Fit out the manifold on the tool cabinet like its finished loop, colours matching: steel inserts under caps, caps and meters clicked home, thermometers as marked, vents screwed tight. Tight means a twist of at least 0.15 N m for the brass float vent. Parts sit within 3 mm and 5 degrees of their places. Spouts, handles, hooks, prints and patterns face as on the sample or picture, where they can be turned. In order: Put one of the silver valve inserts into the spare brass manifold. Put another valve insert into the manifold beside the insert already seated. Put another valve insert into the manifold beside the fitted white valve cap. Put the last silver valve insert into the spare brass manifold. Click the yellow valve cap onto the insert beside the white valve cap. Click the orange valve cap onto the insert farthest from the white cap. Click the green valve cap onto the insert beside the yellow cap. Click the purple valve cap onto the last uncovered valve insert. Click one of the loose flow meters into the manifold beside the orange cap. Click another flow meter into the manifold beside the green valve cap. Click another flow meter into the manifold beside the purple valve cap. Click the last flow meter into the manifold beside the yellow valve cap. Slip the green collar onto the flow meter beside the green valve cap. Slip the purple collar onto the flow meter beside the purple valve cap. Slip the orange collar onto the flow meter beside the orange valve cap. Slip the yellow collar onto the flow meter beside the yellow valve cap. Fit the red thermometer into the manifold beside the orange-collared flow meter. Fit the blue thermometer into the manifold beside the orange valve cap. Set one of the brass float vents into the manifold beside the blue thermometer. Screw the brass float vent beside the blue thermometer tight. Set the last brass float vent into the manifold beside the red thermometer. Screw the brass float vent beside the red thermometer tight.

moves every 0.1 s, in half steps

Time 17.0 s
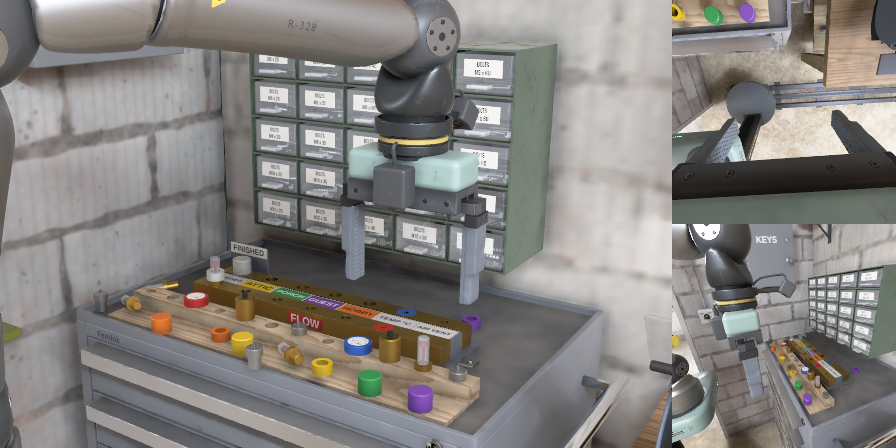C516 R516569437500600500583500445110e437505393

R500500500500500500460
R497496503500500500460
R492488509500498500460
R479490522503498500465
R465500539503496500500
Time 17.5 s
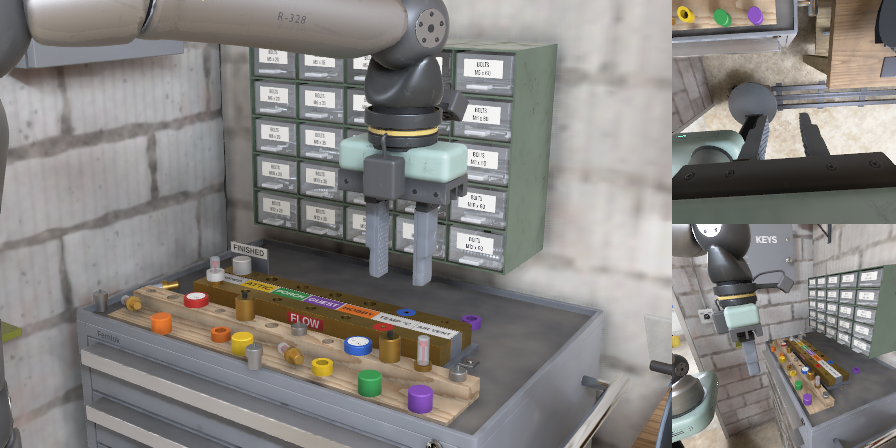C516 R513568441500600501584501446035e436504394

R450512554506494499500
R441520568506492499500
R436524571506492499500
R433526574508490499500
R431528573508490499500e492500494
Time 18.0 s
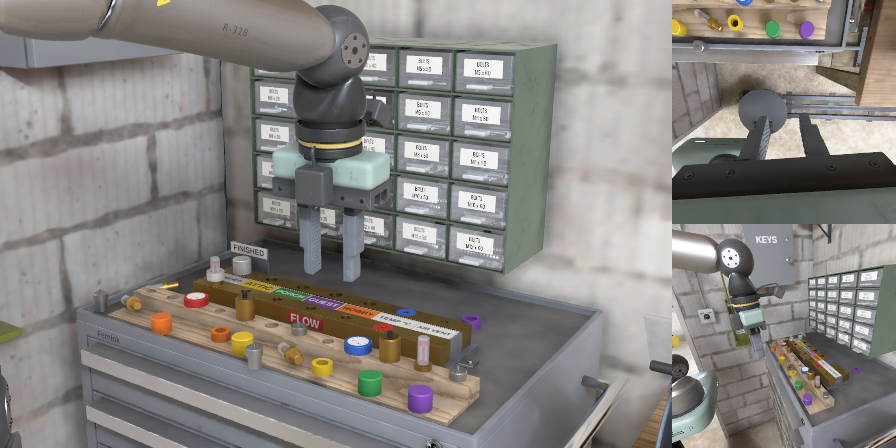C516 R496574460501600507588503453035e428502397

R433528574508492499500e498500496
R433528577508492499500e499498504
R432526576507490498500e498498512
R432526576506490499500e499496520
R433528574507492501500
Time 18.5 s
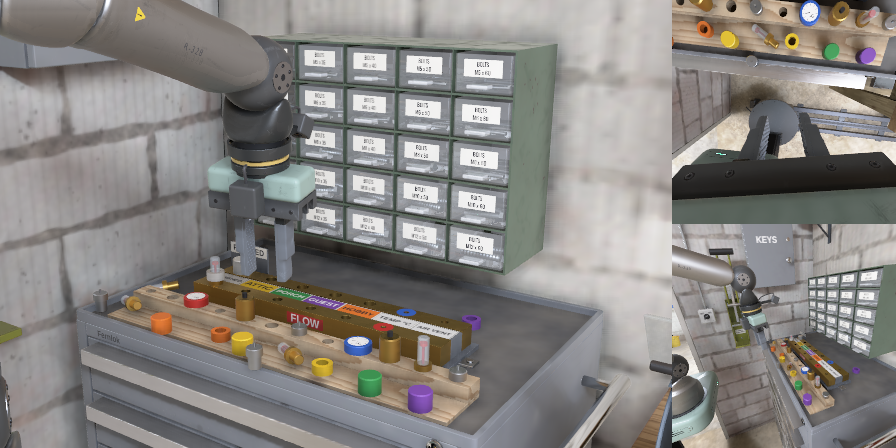C516 R477581481501599513592504461035e428501399

R433528574508492499500
R433526574507490498500
R432528576507490498500
R432528576508492499500
R431526573508492499500
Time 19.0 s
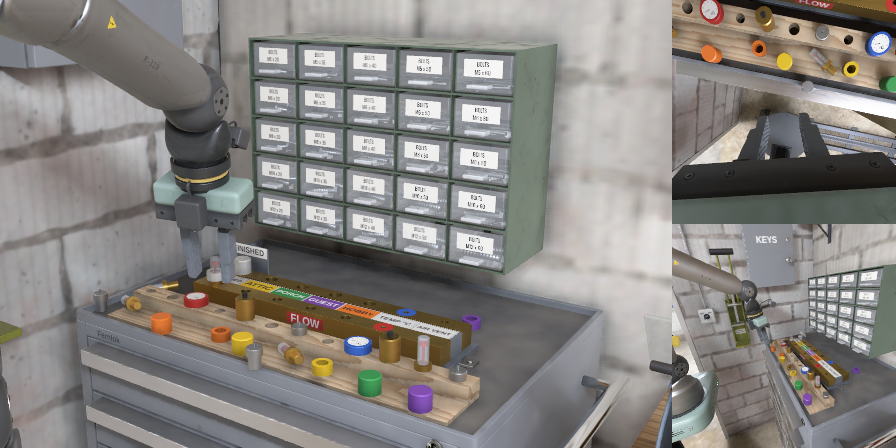C516 R459589501502598520595505468035e424498411

R433526574508490496500
R433528574508490496500
R433528574507492498500
R432528576507492498500
R432528576507492498500
